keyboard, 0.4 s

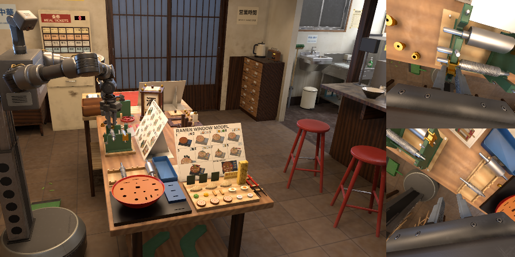R -436 661 1658, 1 100 -1, 92 -1 -39, 30. L -529 802 1950, 2 100 1, 31 0 -95, 22. Base. Camera 941, 2 38 93, 100 -4 0

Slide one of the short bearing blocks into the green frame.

L> f9 x22
